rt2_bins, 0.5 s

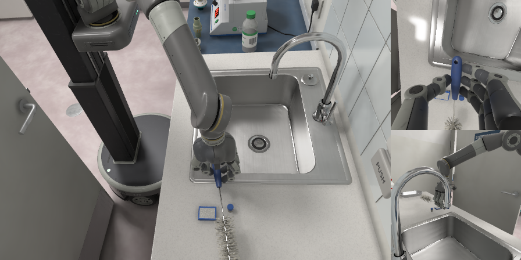R 499 -562 82, 1 2 -100, 99 14 2, 19, tips 0 -21 175, 30 20 178, 0 21 177, -30 18 178. Camera 536 -997 864, -11 60 -80, 99 6 -10

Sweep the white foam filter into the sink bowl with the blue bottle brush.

0 108 128 129 131 131 102 248 128 128 128 128 128 128 128 128 128 128 128 128
